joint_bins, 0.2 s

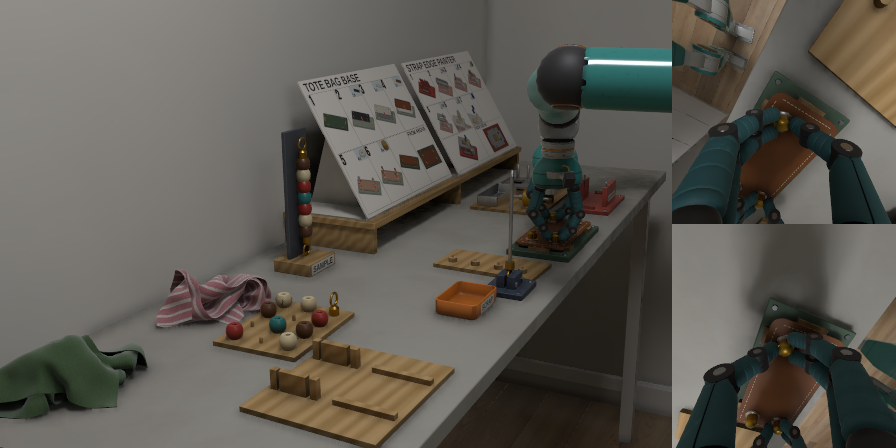R joints 77 63 -64 113 81 -87 -128, 433 -189 43, 0 0 -100, -97 -26 0, 9, tips 0 -14 145, 12 12 146, -12 12 146. L joints 106 29 -90 96 -88 73 108, 413 -38 44, -1 0 -100, 94 33 -1, 10, tips 0 14 146, 12 -12 147, -12 -14 147. Torso joints 455. Base. Camera 273 1489 484, 34 -90 -27, -94 -35 -3

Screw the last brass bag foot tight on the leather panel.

131 128 124 128 129 131 109 0 128 136 123 128 121 125 128 121 125 127 128 128 128 128 127 146 0 128 121 124 128 133 125 128 133 125 128 128 128 128
